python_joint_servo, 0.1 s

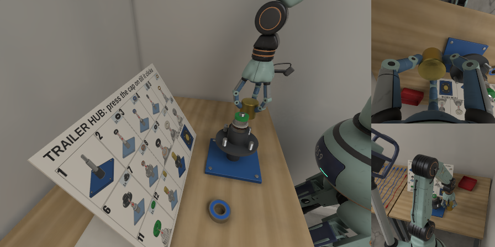R joints 14 7 135 4 30 -88, 305 -77 139, 0 1 -100, 34 94 1, 47, tips 0 -32 145, 25 15 146, -29 18 146. Torso joints 273. Base. Camera 412 484 418, 17 -81 -56, -98 -21 1
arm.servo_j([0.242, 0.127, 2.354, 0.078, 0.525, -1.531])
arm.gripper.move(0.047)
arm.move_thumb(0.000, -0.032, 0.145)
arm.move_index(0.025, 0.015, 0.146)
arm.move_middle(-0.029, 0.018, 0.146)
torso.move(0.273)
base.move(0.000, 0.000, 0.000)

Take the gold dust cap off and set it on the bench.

arm.servo_j([0.286, 0.240, 2.381, 0.101, 0.380, -1.525])
arm.gripper.move(0.032)
arm.move_thumb(0.000, 0.006, 0.123)
arm.move_index(-0.019, -0.011, 0.110)
arm.move_middle(0.016, -0.011, 0.110)
